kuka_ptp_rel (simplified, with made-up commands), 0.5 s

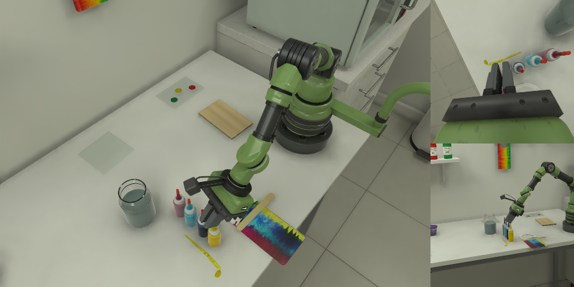R joints -9 53 85 -57 18 -113, 466 34 130, 54 -13 -83, -25 -97 0, 6. Camera 704 260 775, -48 -43 -76, -67 75 0

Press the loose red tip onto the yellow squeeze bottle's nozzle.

PTP_REL {A1 -0.13, A2 1.70, A3 0.08, A4 -5.06, A5 -1.08, A6 5.91}
GRIP(5.1)
